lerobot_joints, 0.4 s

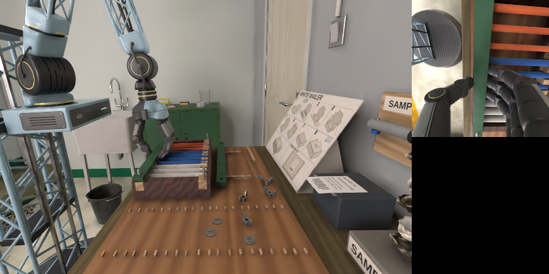R joints 26 23 11 143 -17 13 5, 440 -110 86, 3 0 -100, 100 -7 3, 25, tips 0 -25 175, 30 23 178, 0 23 178, -30 23 178. Torso joints 566. Camera 595 -820 322, 3 96 -27, 100 -4 -5
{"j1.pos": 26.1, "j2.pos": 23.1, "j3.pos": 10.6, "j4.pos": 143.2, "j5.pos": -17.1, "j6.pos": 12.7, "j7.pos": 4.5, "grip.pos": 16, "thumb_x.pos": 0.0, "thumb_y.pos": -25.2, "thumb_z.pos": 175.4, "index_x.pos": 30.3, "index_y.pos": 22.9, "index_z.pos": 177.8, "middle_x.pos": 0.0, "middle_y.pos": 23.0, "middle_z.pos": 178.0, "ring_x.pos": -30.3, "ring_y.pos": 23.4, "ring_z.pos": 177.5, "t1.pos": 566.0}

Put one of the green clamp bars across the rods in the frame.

{"j1.pos": 25.6, "j2.pos": 23.4, "j3.pos": 10.0, "j4.pos": 143.3, "j5.pos": -17.4, "j6.pos": 12.2, "j7.pos": 4.8, "grip.pos": 19, "thumb_x.pos": 0.0, "thumb_y.pos": -27.7, "thumb_z.pos": 175.6, "index_x.pos": 30.3, "index_y.pos": 26.0, "index_z.pos": 177.9, "middle_x.pos": 0.0, "middle_y.pos": 26.1, "middle_z.pos": 178.2, "ring_x.pos": -30.3, "ring_y.pos": 26.3, "ring_z.pos": 177.6, "t1.pos": 566.0}
